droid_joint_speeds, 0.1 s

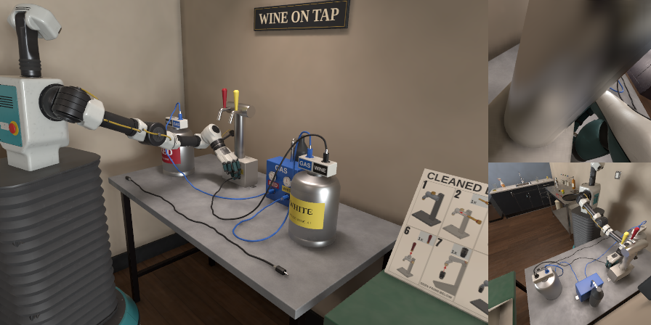R joints 62 9 21 -40 -87 116, 597 -461 793, 9 -18 -98, -44 -89 12, 8, tips 12 39 123, 24 62 126, 4 61 126, -11 43 56, -22 42 51. Torso joints 282. Base. Camera -691 -1252 1363, 82 47 -32, 50 -87 1

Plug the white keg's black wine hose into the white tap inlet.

[0.22, -0.03, -0.45, -0.06, 0.16, 0.16, 1.00, 0.000, 0.000, 0.000, 0.000, 0.000, 0.000, 0.000, 0.000, 0.000, 0.000, 0.000, 0.000, 0.000, 0.000, 0.000, 0.001, 0.000, 0.000, 0.00]
